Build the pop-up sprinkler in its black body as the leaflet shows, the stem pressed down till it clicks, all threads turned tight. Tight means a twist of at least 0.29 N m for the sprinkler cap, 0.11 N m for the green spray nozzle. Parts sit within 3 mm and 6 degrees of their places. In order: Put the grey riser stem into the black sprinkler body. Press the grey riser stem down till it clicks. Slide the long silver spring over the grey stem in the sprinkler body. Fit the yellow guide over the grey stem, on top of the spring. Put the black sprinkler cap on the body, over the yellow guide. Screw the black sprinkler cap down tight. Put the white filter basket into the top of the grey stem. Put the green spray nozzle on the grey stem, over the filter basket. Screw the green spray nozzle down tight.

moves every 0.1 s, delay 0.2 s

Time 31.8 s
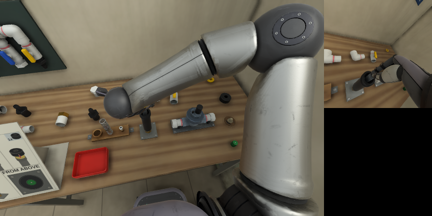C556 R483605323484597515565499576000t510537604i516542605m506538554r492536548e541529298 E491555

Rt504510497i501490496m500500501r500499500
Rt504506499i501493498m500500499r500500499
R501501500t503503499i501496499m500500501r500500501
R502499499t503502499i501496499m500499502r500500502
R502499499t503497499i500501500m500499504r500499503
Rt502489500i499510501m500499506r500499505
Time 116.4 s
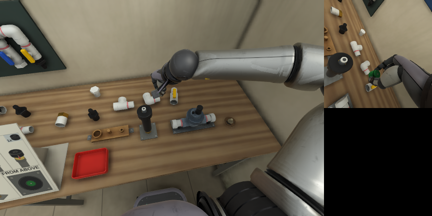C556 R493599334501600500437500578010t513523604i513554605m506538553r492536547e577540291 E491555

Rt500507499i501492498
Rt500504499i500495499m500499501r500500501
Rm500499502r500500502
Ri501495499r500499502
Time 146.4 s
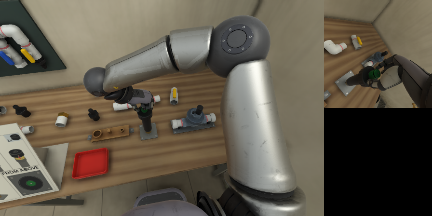C556 R483606323500600500586500551021t513516604i513563605m505537562r492534555e532531300 E491555

R499499499500426500500
R500499498500426500500
R500499498501426500500
R500499498501426500500
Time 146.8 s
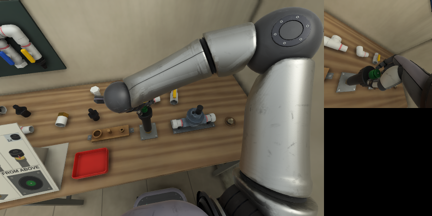C556 R483606323500600499522501598021t513516604i513563605m505537562r492534555e550531298 E491555

R500499498501427500500t500501500
R499498499502440500500t500505500i500496500
R499498500502459501500
R498498501502477501500t500505500
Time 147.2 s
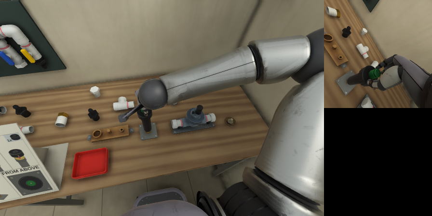C556 R483606322501600499446502584021t513517604i513563605m505537562r492534555e568537295 E491555

Rt500504500i500497500
Rt500504500i500497500
Rt500504500i500497500
R499500499t500499500i500497500
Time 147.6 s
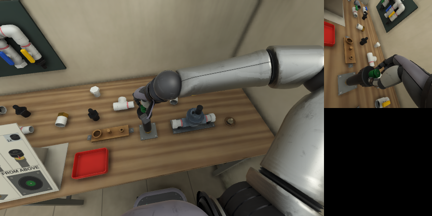C556 R483606323500600501425499566013t513522604i513558605m505537562r492534555e572539294 E491555

Rt499500500i500501500
Rt500512496i501490497m500500499r500500499
Rt502523492i503479493m500500497r500500497
Rt503528488i504473489
Rm500500497
R499499499m500500497r500500498
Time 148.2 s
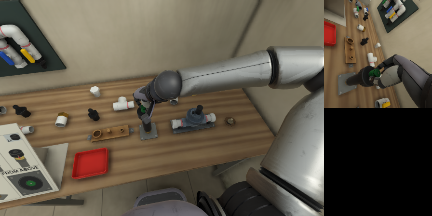C556 R483606323500600501425499566008t513526604i514555605m506537560r492534553e572539294 E491555

Rr500500498
Rm500500497r500500498
hold
Ri503474488m500500498r500500498
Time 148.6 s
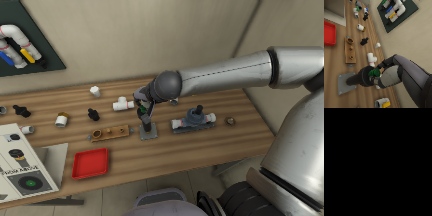C556 R483606322500600501425499566008t513526604i515555605m506537556r492534550e572539294 E491555

Rt504527488m500500498
R499499499500502500500
R499499499500512500500m500501498r500501499
R499499499499526500500
R499500499499543499500e471484506
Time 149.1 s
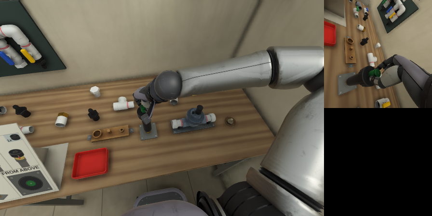C556 R483606322500600501425499567008t512526604i513555605m506537554r492534549e571539294 E491555

R499500499500557500500r499501499
R499500499501566500500
R499499499501570500500
R499499499501571500500
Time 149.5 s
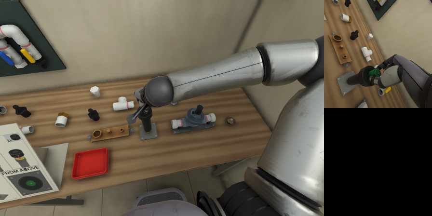C556 R483606322500600499462501593008t513526604i513555605m506538553r491535548e560533296 E491555

R499499499501572500500
R500500499501572500500
R500500498501572500500
R500500498501571500500
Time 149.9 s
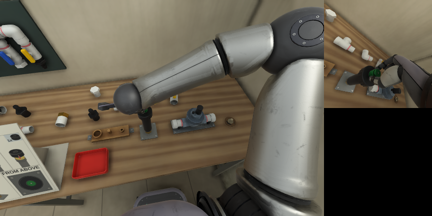C556 R483606323500600500538501592008t513526604i513555605m506538553r491535547e540529298 E491555

R500499498500571500500
R500500498500571500500
R500500498500571500500e474513504
R500499498500571500500
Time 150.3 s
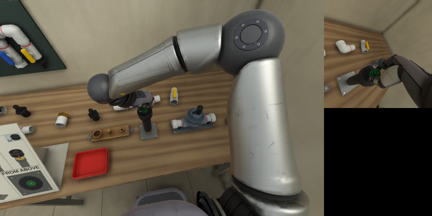C556 R483606323499600500592500538008t513526604i513555605m506538553r491535547e528533300 E491555

R500499498500571500500
R500499498500571500500
R500500498500571500500
R500499498500571500500
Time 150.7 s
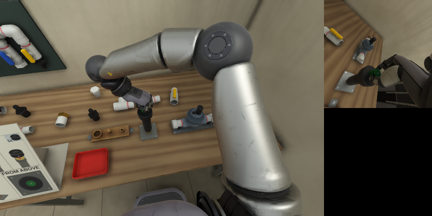C556 R483606322500600501593501463008t514526604i513554605m506538553r491535547e524537302 E491555

R500500498500571500500e533514513
R499500498500571501500e549522516
R499500498499569501500e560529516
R500499498499563501500e559530512
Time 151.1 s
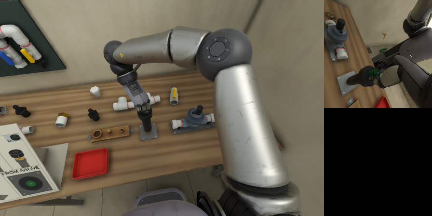C556 R483607322500600501540501408008t514525604i513554604m506538553r491535547e532542305 E491555

R500499498499555500500e554523504
R499499498500549500500e548517499
R499499498500546500500
R499499498500545501500e540503491
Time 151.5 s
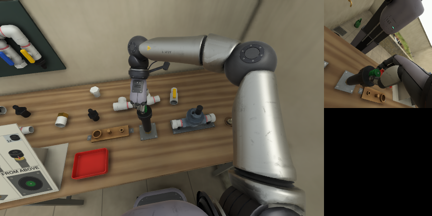C556 R483606322500600500474500403008t513525604i513554604m506538553r491535547e549549308 E491555

R499499498500545501500t502527488i505475489r500501499
R499499498500545501500
R498499498500545500500
R498499499500545500500
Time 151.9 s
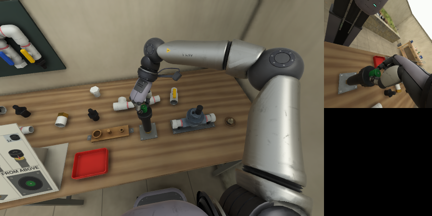C556 R483606322500600500431501427008t511525604i513554604m506538553r491536547e561549304 E491555

R498499499500542501500
R498499500500530501500t508527488
R498499500
Rt511527488
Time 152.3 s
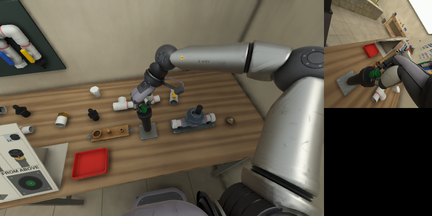C556 R483607322500600500406501467008t507526603i513554604m506538553r491536546e568544299 E491555

hold
hold
Rt511528488i504477490
Rt508520493i503483494
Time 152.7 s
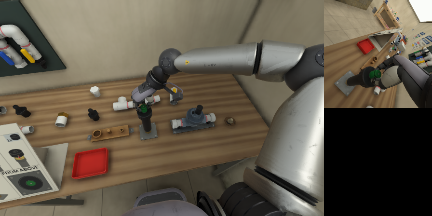C556 R483606322500600500403500476008t507525604i513553604m506538553r491536546e568543298 E491555

Rt502506499i500495499
Rt499499500i498501500
Rt499498500i498502500
Rt500497500i499503500
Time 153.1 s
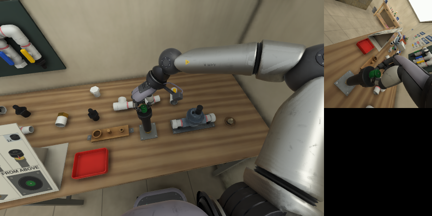C556 R483606322500600500403500476009t508524604i514554605m506538553r491536546e568543298 E491555

Rt501495500i500504500
Rt503493500i500508500m500499504r500499504
Rt504495500i500506500m500498506
Rt504497500i500502500m500499507r500499504
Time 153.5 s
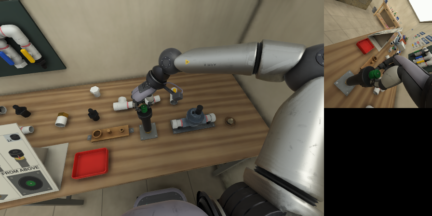C556 R483606322500600500403500476016t507520604i513558605m506538553r491536547e568543298 E491555

Rm500500505r500499504
R499497499m500501504r500499504
R499487499i500500501r501499504
R499476499
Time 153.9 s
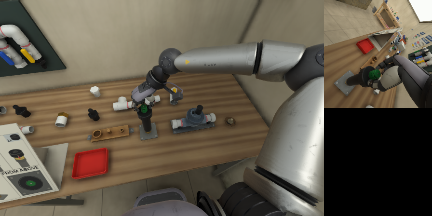C556 R483606322500600500403500476021t512516604i513562605m506536561r491535552e568543298 E491555

R500468497
R501466494t501498501i500503500
R502470491
R503475488t501496500i500504499
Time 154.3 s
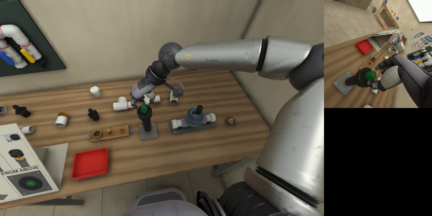C556 R483599322500600500403500476022t512516604i513563606m506537562r492534555e569540296 E491555

R504479485i500503500
R504482483t500496500i500504500
R505483481t500496500i500504500
R505484481t500496500i500504500
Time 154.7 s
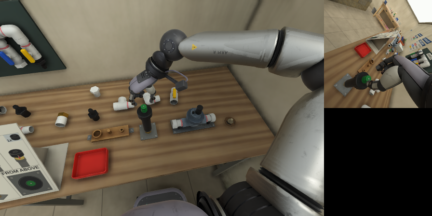C556 R485591319500600500403500476028t513512604i513567605m506537562r492534555e572537293 E491555

R505484481t500495500i500504500
R505485482
R503490487
hold
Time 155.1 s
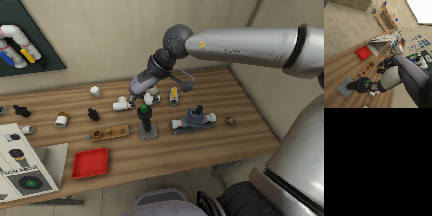C556 R486587313500600500403500476035t513507604i513572606m506537562r492534555e575535289 E491555

hold
R499499499
hold
hold
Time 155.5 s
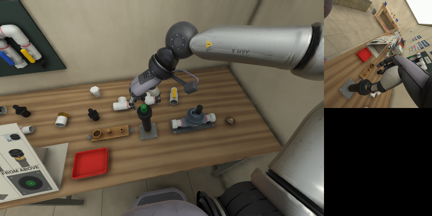C556 R487585311500600500403500476037t513506604i513573606m506537562r492534555e576535288 E491555

hold
hold
R498499500
hold
